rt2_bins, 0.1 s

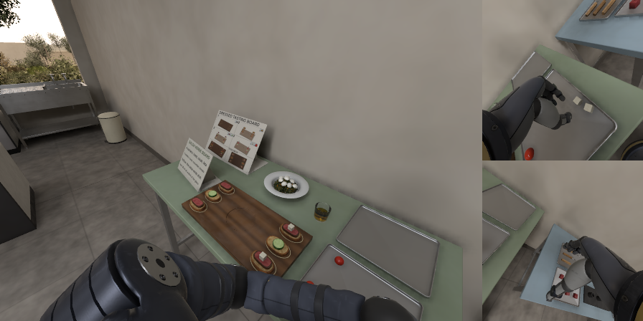R 501 -261 313, 0 0 -100, 100 0 0, 96, tips 15 -12 123, 21 106 124, 4 106 125, -13 107 122, -28 104 102. L 454 -20 62, -1 -1 -100, -97 25 0, 16, tips 15 -25 124, 15 -69 126, 7 -43 74, -10 -41 66, -21 -39 59. Base. Camera 107 69 620, 54 67 -51, 78 -63 0

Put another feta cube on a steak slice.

0 128 128 128 128 128 128 0 128 128 128 128 128 128 128 128 128 128 128 128 128 128 128 128 127 127 129 127 128 211 128 128 128 128 128 128 128 128 128 128 128 128 128 128 128 128 128 128
